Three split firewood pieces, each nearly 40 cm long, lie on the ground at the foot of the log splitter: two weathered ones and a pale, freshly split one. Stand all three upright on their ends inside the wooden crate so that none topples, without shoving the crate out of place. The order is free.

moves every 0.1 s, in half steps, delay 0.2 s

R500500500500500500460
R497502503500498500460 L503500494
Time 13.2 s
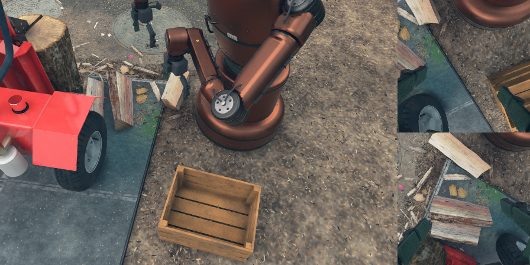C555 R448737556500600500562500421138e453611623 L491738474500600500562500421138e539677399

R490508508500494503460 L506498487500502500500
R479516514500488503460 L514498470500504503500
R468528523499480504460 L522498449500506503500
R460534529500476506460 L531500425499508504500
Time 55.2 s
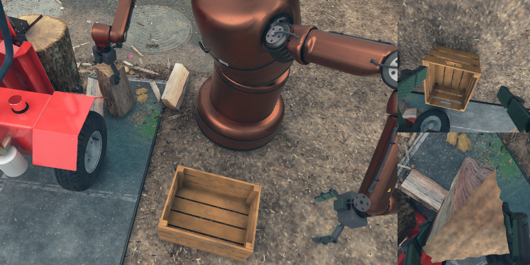C555 R404768517492600502585508448102e437685599 L622743334466593509474500403138e636612382

R503502500499500499490
hold
hold
hold
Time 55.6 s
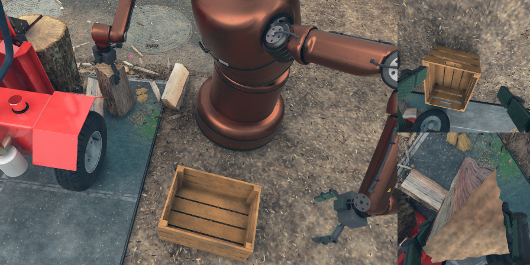C555 R404768517492600502585508448102e437685599 L622744334466593509474500403138e636612382

R503498500
R503494500
R503484500
R503472500
R503460500
R503446497
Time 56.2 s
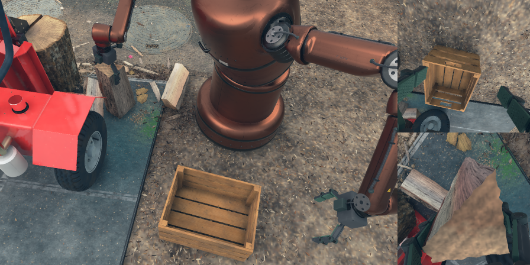C555 R404768517492600502585508448102e437685599 L622744334466593509474500403138e636612382

R502434491
R504428490
R507418493
R507428495
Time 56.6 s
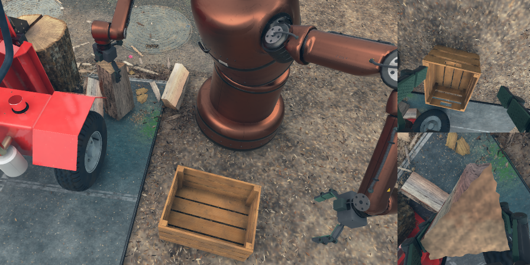C555 R405764518494600502585506448102e437682600 L622743334466594509474500403138e636612382

R506442497
R506464500
hold
hold
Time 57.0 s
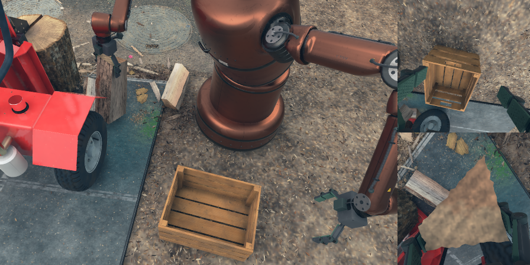C555 R407754517493600501585507448102e436677601 L622743334466593509474500403138e636612382

hold
hold
hold
hold
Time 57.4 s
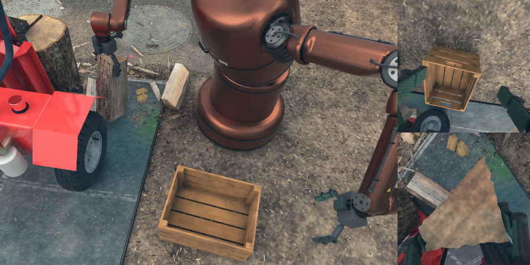C555 R407754516493600502585507447102e435677601 L622743334466594509474500403138e636612382

hold
R500480497
R500478497
hold
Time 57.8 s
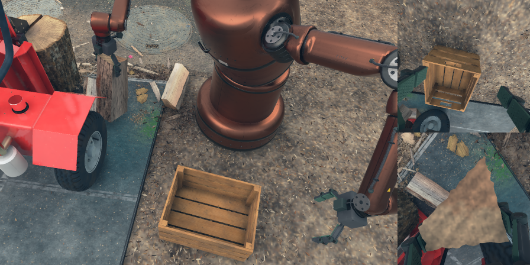C555 R407754517494600503585507448102e435677601 L622743334466594509474500403138e636612382

hold
hold
R504482496
R510480492496498504500
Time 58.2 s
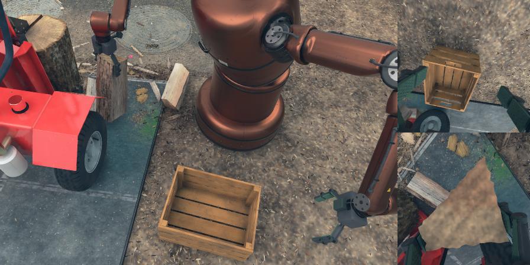C555 R407753516494600503585507448102e435677601 L622743334466594509474500403138e636612382

R521480486497496503500
R530480479497494503500
R541482470497490500500
R551482462494488500500
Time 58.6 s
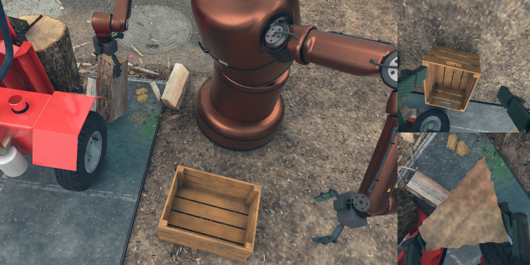C555 R408753515492600503585508448102e435677600 L622743334466594509474500403138e636612382

R563482455494486500500
R573480447494484500500
R582480437496480499500
R589478429494476497500
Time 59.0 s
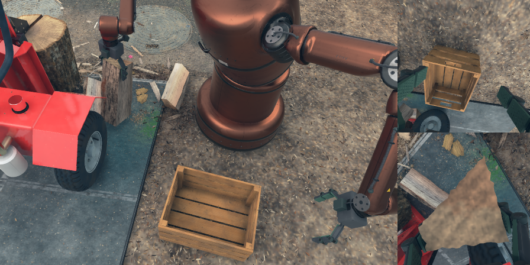C555 R416753509492600502588508454102e434682597 L622743334466594509474500403138e636612382

R591470421494472497500
R587464417493470499500
R578456411494468500500
R574452407493466499500
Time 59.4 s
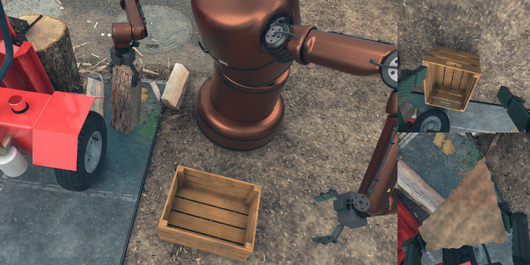C555 R432753497492600501594507467102e432691586 L622744334466594510474500403138e636612382

R566446404493466499500e465500390
R565442402492464500500e455474386
R559436402490464502500e454456385
R559434405489464501500e461450386
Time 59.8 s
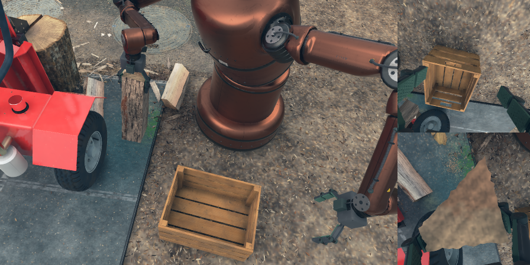C555 R445747481493600498599507487102e428698568 L622744334466594510474500403138e636612382

R561432407490464499500e471450387
R561428409490466499500e479454389
R561422412487466499500e481438393
R561416418486468501500e487440399
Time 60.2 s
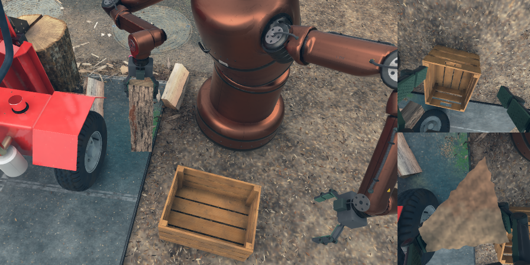C555 R456739464494600494599507509102e421691546 L622744334466594510474500403138e636612382

R559410421486470498500e494444405
R559406424486472498500e501452407
R559406424484472496500e499430412
R562408426484472496500e503428416
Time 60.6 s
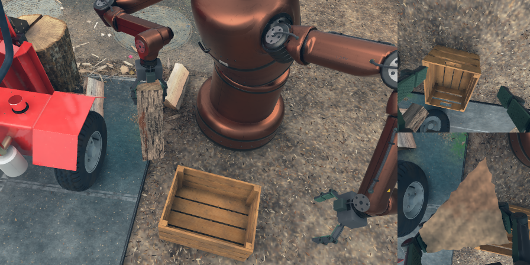C555 R467728448496599489595507529102e419682527 L622744333466594510474500403138e636612382

R565412426484470496500e512440419
R570416423483470495500e522460420
R576428423483468492500e528474422
R581440423483466489500e532482426
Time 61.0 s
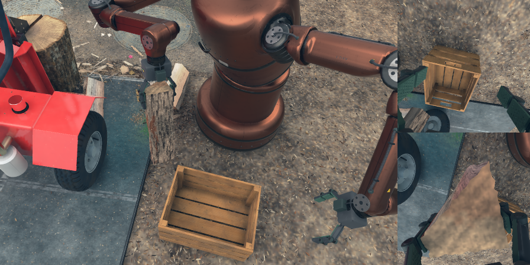C555 R478715435501598483589507546102e419672512 L622744333466593510474500403138e636612382

R587450422481466488500e536492430
R590458422481466488500e539496433
R591464424482468487500e544500434
R594468426482468487500e547502437
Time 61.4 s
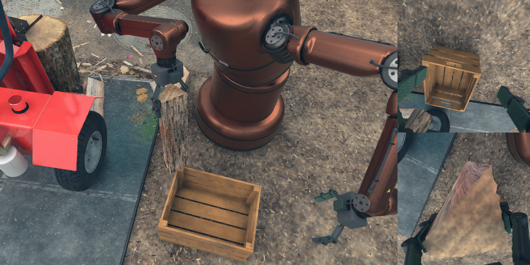C555 R492707420510597477577507563102e425669497 L622744333466593510474500403138e636612382

R594472429484472485500e551502438
R596472430485474487500e554500438
R597474432487478488500e559500438
R599474433488480486500e565498438
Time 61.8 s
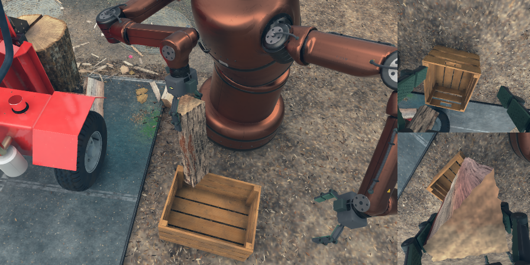C555 R509704406522594473564507577102e434669485 L622744333466593510474500403138e636612382

R599476436490484488500e568498440
R599480439490488488500e568496443
R594482445491490489500e567496447
R586482451491494489500e564494453
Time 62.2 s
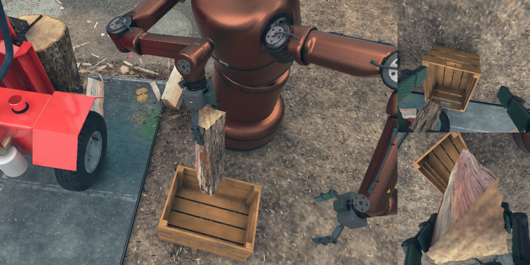C555 R526703393530591472553508584102e446669473 L622744333466593510474500403138e636612382

R573480458492494490500e558492461
R562480465493496493500e551492468
R550480472493496493500e541494475
R539482478e533496481
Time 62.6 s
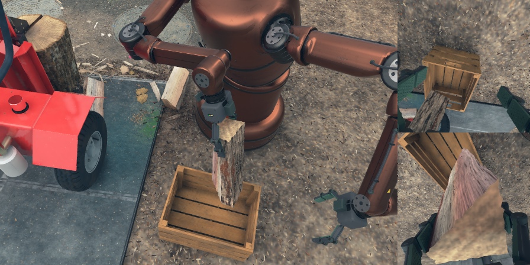C555 R542704383535589472549508587102e458668464 L622744333466593510474501403138e636612382

R526480486495498493500e519496488
R517480494495498493500e510498492
R507480498e503498497
hold
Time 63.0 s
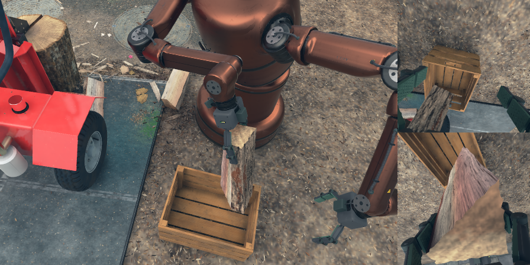C555 R551704378537589472547509588102e466667460 L622744333466593510474501403138e636612382

hold
hold
R496482504497500494500
hold
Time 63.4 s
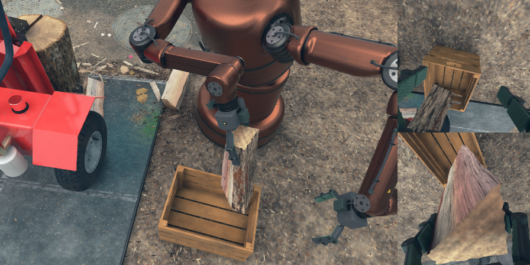C555 R552703377538588472546508588102e467667459 L622744333466593510474500403138e636612382

hold
hold
hold
R500478506
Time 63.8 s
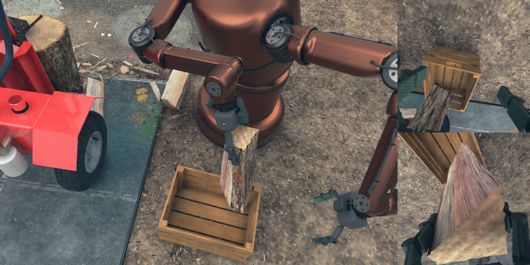C555 R552704378539588472547508588102e466668460 L622744333466593510474501403138e636612382

R500476506
hold
R500478506
hold
hold
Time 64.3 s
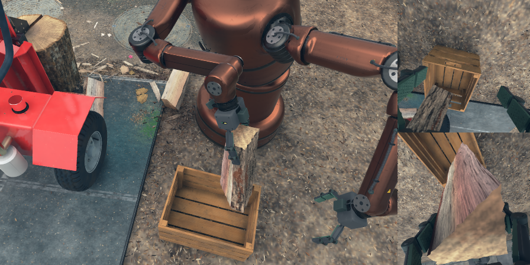C555 R552703378539588472547508588102e466667459 L622744333466593510474501403138e636612382

R497480503498500496500
R497482503
R496488504
R495496506496502496500
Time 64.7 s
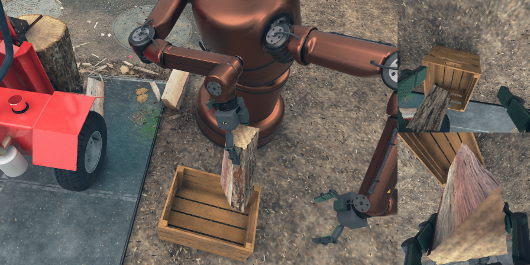C555 R552703378539588472547507588102e466668460 L622744333466593510474501403138e636612382

R490510508497504497500
R488522510500504497500
R486530512501504499500
R486536512500504497500
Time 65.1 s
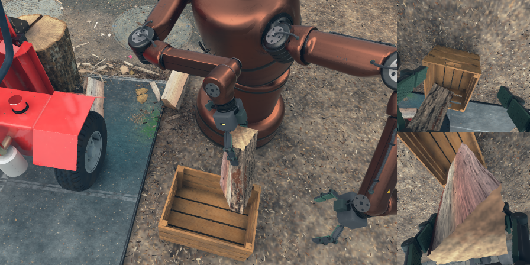C555 R551706378539588471548508587102e466669460 L622744333466593510474501403138e636612382

R489544509498504496500e491530513
R493556507e494536513
R496570504e502542513
R499580504e506548514
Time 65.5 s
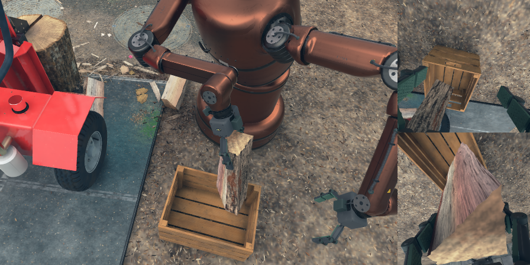C555 R549717379537588471550507586102e464675463 L622744333466593510474501403138e636612382

R500584503e512546514
R502580504497498497500e513544512
R502574504e512538511
R500570506e512538511
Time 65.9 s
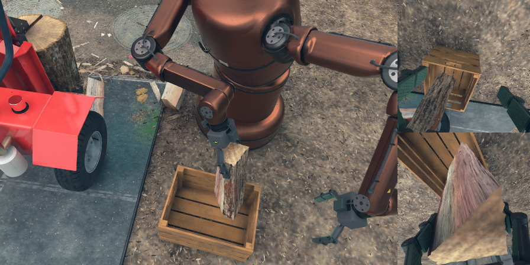C555 R549735379538588471550507586102e466683466 L622744333466593510474501403138e636612382

R500566506e512536511
R500560506e513534509
R499550504e512528508
R499538504e510522507
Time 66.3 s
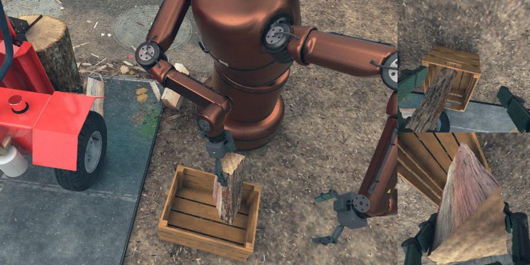C555 R549751379538588471550507587102e468691468 L622744333466593510474501403138e636612382

R499524504e507516504
R500516506e506514503
R503512503e508512500
R508512500e514510497
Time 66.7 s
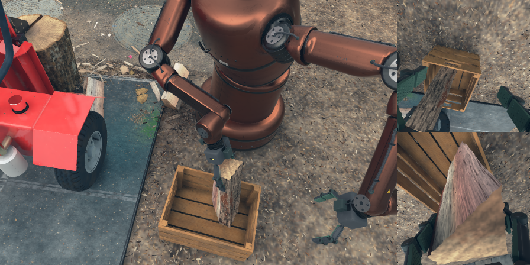C555 R549761379538588472550507587102e471696470 L622744333466593510474501403138e636612382

R522506490e528504487
R533502484e539500481
R542502481e548498477
R546506479e553496475
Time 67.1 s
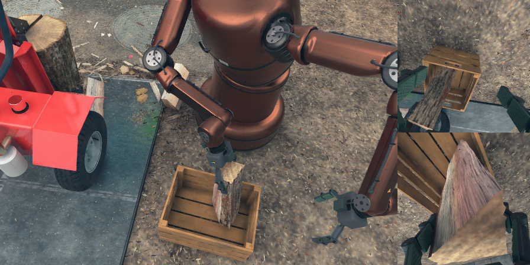C555 R553765378539588472549506587102e475697470 L622744333466593510474500403138e636612382

R546506479e554496476
R544506481e554498479
R542504481e554498482
R542502481e557496482
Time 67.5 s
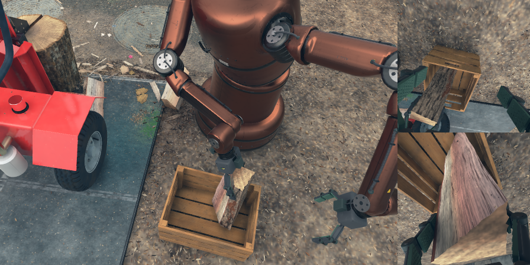C555 R561767373538588471549507587102e485696466 L622744333466593510474500403138e636612382

R542502481e559494483
R540500483e555494485
R532494489e541494488
R522492493e525498490
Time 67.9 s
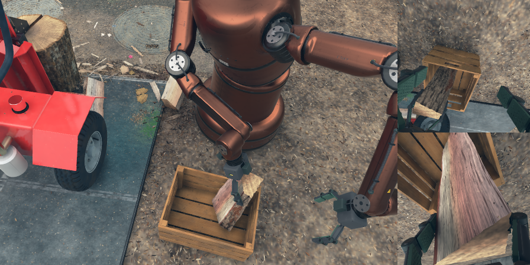C555 R569770369538588472549507587102e496695463 L622744333466593510474500403138e636612382

Re511498494
hold
hold
hold
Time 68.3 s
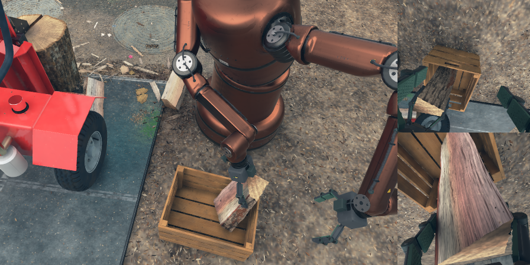C555 R572771367538588471549507587102e503693462 L622744333466593510474501403138e636612382

hold
R500494503
R500498503
hold
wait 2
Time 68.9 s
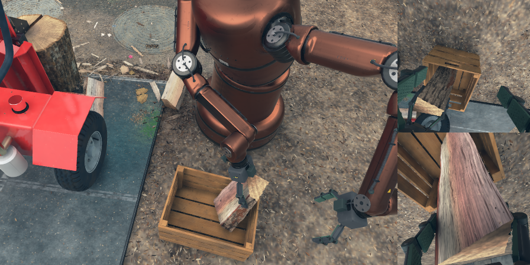C555 R572771367538588471549507587102e503694462 L622744333466593510474500403138e636612382

R497488503497500497500
hold
hold
R501488501499500499500
hold
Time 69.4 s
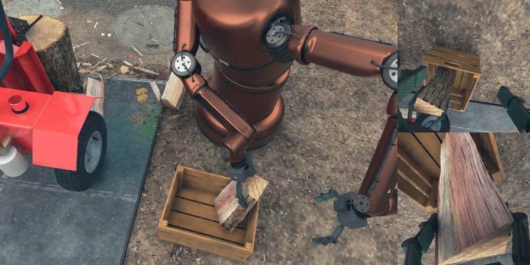C555 R572771367539587471549507587102e502694462 L622744333466593510474501403138e636612382

R497486503497500497500
hold
hold
hold
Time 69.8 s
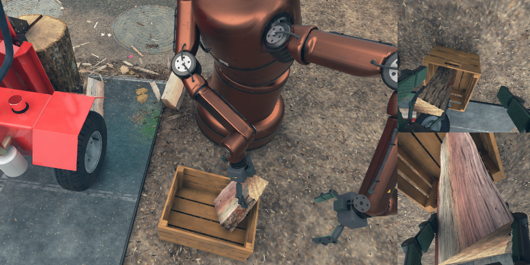C555 R572771367539587471549507587102e502694462 L622744333466593510474501403138e636612382

hold
hold
R500498500501500501522
hold
hold
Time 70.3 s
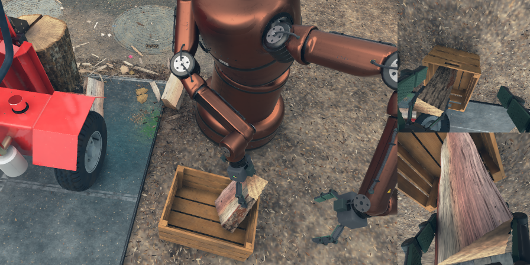C555 R572771367539587470550507587102e501695463 L622744333466593510474500403138e636612382

R493504505501500499500
hold
hold
R499500501
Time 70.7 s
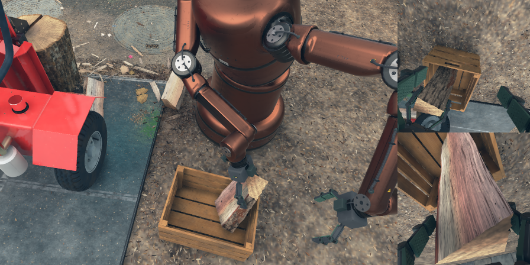C555 R572770367539587471550507587122e502694462 L622744334466593510474500403138e636612382

hold
hold
hold
hold
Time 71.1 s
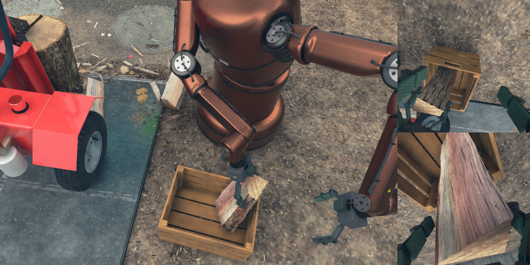C555 R572771367540587471549507587124e502694463 L622744334466593510474500403138e636612382

hold
R500500500500500503500
R497502500502502504500
hold
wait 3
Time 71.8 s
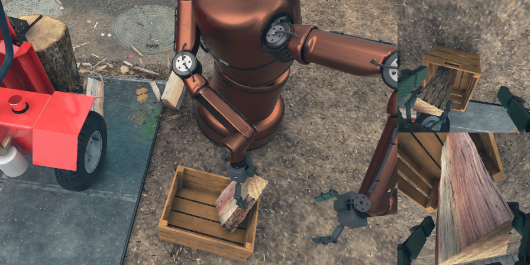C555 R572771367538588471550507586124e503694462 L622744334466593510474500403138e636612382

R501496501
R500488503
R495466509500498500500
R486444512
R480424517
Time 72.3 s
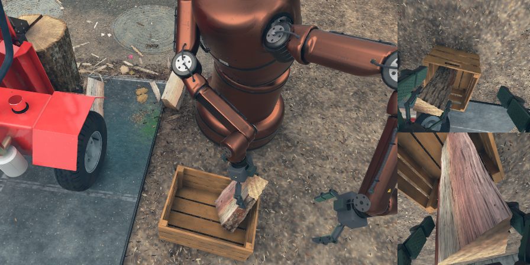C555 R572770367538588471550507586124e503694462 L622744334466593510474500403138e636612382

R470418521500502500500
R453420530500506500500
R433428541500510500500e398496520
R413442551499514499500
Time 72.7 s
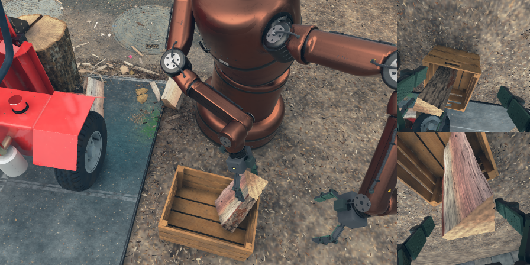C555 R568757371537588471550507586124e492692462 L622744334466593510474500403138e636612382

R399454560499518499500
R394468566499524499500
R391474569499526499493
R393482573499530499500
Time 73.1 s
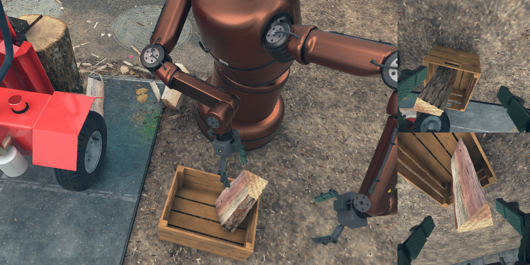C555 R552747380535587466558508581124e473693468 L622744334466593510474500403138e636612382

R396486578499532499487
R401498585499534499500
R405506589497534500493e434536599
R409518593499536501500e444538606
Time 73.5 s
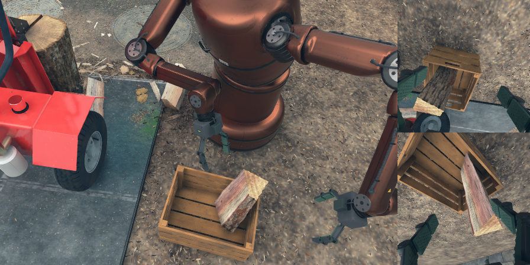C555 R533743393528586458573509568110e456699483 L622744334466593510474500403138e636612382

R412526596499536501491e454540613
R415532596499536499500e464544619
R417538597499536499491e472542626
R418540596497538500500e480540628
